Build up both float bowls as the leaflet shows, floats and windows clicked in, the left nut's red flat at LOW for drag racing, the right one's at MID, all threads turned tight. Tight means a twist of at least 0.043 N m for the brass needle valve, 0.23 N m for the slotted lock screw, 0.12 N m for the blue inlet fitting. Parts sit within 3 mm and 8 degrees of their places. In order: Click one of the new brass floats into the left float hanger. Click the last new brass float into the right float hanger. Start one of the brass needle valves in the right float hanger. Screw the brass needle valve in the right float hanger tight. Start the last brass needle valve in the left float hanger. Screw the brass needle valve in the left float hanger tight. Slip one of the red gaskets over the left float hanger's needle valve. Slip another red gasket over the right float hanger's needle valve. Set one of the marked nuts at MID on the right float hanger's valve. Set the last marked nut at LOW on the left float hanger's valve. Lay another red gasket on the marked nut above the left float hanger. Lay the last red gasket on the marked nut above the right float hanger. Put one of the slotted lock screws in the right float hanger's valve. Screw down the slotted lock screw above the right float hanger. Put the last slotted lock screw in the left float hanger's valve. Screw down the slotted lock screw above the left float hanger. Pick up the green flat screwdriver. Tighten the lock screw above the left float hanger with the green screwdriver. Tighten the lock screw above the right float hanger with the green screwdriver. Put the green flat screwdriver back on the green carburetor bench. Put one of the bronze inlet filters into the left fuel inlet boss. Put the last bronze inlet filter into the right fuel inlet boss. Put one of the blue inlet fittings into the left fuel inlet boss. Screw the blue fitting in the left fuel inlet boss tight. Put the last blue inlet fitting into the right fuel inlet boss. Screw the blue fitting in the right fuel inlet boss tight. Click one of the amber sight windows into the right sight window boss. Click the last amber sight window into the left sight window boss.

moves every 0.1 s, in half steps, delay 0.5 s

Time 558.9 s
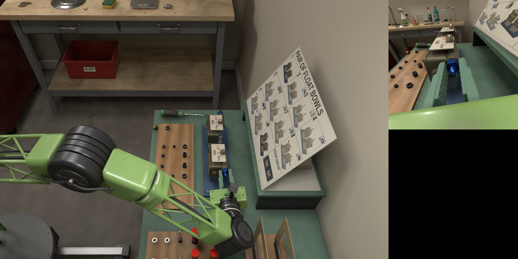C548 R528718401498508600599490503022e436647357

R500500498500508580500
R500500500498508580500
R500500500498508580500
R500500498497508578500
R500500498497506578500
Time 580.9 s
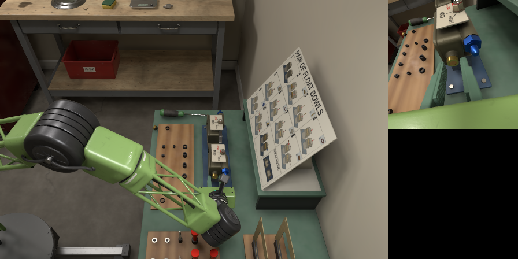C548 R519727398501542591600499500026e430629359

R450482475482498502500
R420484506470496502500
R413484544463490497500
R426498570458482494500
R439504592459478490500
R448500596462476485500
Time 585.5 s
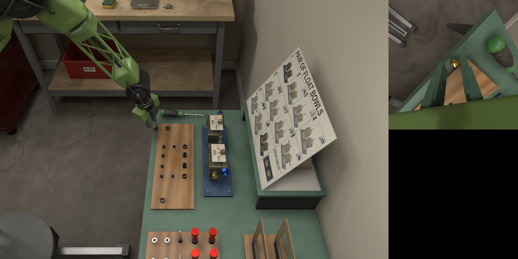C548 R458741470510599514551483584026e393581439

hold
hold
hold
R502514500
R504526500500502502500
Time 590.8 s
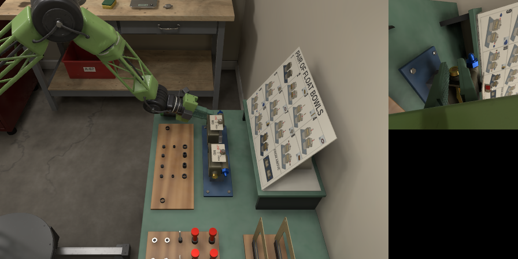C548 R523726468593538499538407500018e409603447

hold
R500500492
R500500488
R500500484
R500500482
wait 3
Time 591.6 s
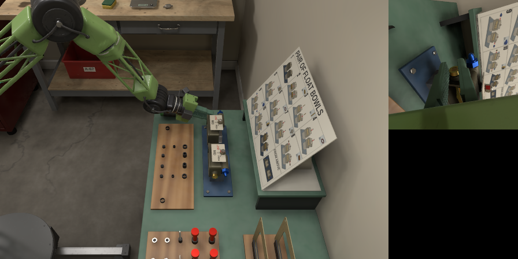C548 R523726468593538499538407500018e409603447

R500500492
R500500494
R502500498
R502500504
hold
R502500502500502500500
hold
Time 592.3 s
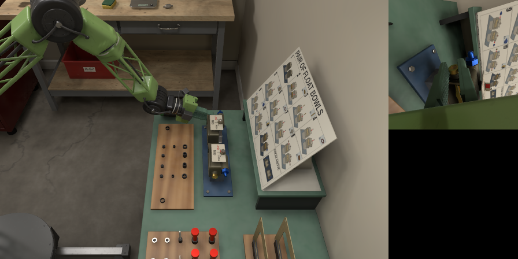C548 R523726467593538500538407500018e409603446

hold
R502500500
R502500496500500500510
R502500496500500500508
hold
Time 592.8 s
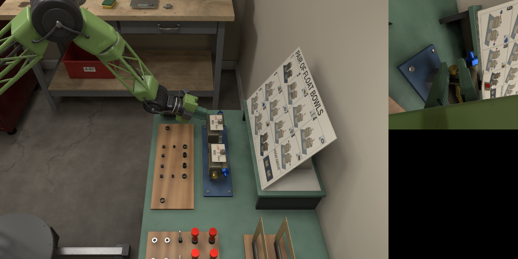C548 R523726467593538498538407500018e409603447

R500500500
hold
hold
hold
hold
hold
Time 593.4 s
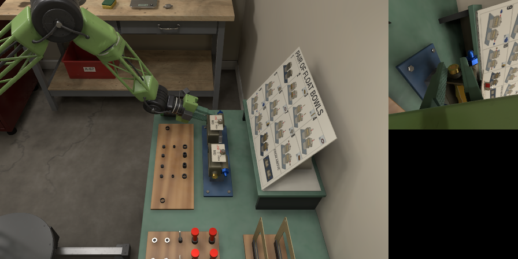C548 R524726467593538498538407500026e409603446

R500500502
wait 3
R482492510
R460478519500498500540
R442456517500498502540
R434444506498498504540
R438442505498496504532
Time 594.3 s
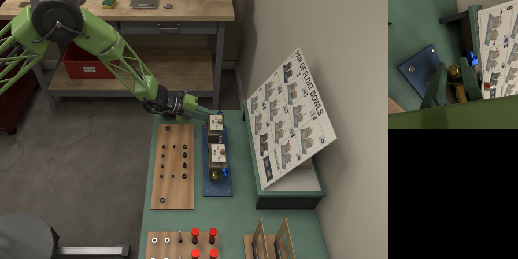C548 R523726467593538498538407500026e409603446

R448450505
R462464501500498502500
R474476499
R488488500
hold
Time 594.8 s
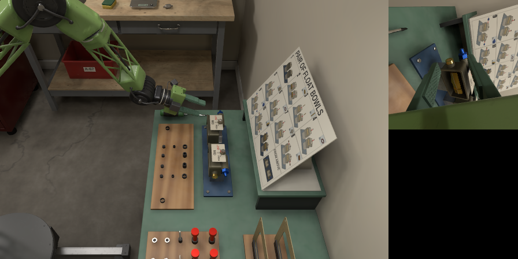C548 R510715470592539499539408501059e400592448

hold
hold
hold
hold
hold
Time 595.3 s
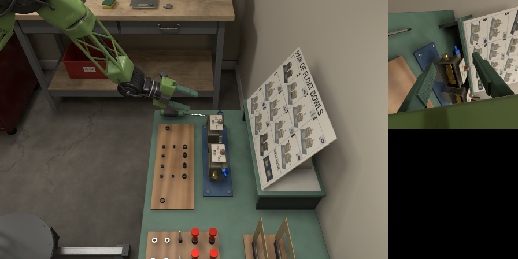C548 R502708471592540501540408502070e391582446

hold
hold
hold
hold
hold
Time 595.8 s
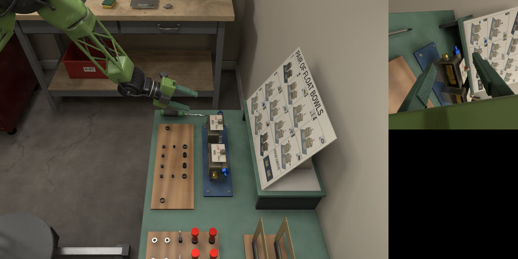C548 R502708471592540501540408502070e391582447

hold
hold
hold
hold
hold
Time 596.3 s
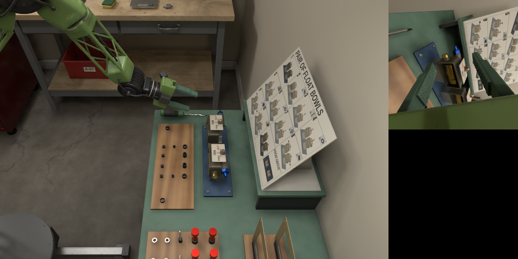C548 R502708471592540501540408502070e391582447

done
